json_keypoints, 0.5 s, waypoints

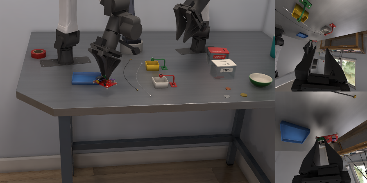R 327 -204 55, 23 -42 -88, 88 48 1, 19. L 280 97 148, 29 -69 -66, 92 38 1, 32. Camera 1465 -523 611, -83 32 -46, 33 94 5
{"right": {"points": [299.0, -153.7, 160.5, 309.5, -212.9, 54.8, 343.7, -194.4, 55.0]}, "left": {"points": [245.5, 180.2, 227.7, 304.3, 107.2, 148.4, 256.3, 87.3, 148.1]}}

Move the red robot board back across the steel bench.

{"right": {"points": [238.8, -290.1, 172.2, 280.5, -334.4, 67.4, 297.0, -304.7, 66.9]}, "left": {"points": [245.4, 180.2, 227.6, 304.2, 107.2, 148.4, 256.3, 87.3, 148.1]}}
